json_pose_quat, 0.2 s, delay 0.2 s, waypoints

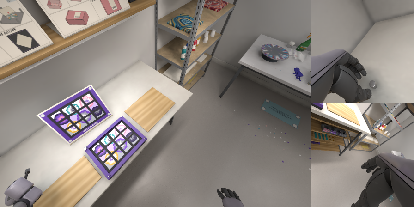R 214 -319 182, 0 -16 -99, 98 18 -3, 96, tips 15 -12 123, 26 105 124, 5 106 125, -16 106 122, -40 102 103. L 50 728 57, 1 5 -100, 50 -86 -4, 32, tips 15 -23 125, 22 -70 126, 5 -70 125, -11 -40 66, -27 -38 59. Base. Camera 228 14 956, 52 11 -85, 21 -98 0
{"right": {"position": [0.214, -0.319, 0.182], "rotation": [0.052, 0.637, 0.767, -0.062], "gripper": 0.096, "thumb": [0.015, -0.012, 0.123], "index": [0.026, 0.105, 0.124], "middle": [0.005, 0.106, 0.125], "ring": [-0.016, 0.106, 0.122], "little": [-0.040, 0.102, 0.103]}, "left": {"position": [0.050, 0.728, 0.057], "rotation": [0.024, -0.965, -0.260, -0.010], "gripper": 0.032, "thumb": [0.015, -0.023, 0.125], "index": [0.022, -0.070, 0.126], "middle": [0.005, -0.070, 0.125], "ring": [-0.011, -0.040, 0.066], "little": [-0.027, -0.038, 0.059]}, "base": [0.000, 0.000, 0.000]}

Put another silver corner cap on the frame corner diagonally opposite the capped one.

{"right": {"position": [0.214, -0.318, 0.182], "rotation": [0.048, 0.638, 0.766, -0.059]}, "left": {"position": [0.051, 0.730, 0.051], "rotation": [0.025, -0.965, -0.260, -0.010], "gripper": 0.031, "middle": [0.005, -0.070, 0.126], "little": [-0.027, -0.038, 0.060]}}
